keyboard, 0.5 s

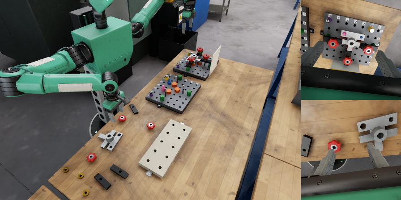R -194 702 664, 0 100 1, -47 1 -88, 67. L 231 538 1306, -1 100 0, 51 1 86, 110. Base. Camera 824, -3 67 74, 100 4 0

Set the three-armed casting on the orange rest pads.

R> a42 f51 s63 q1 L> s1
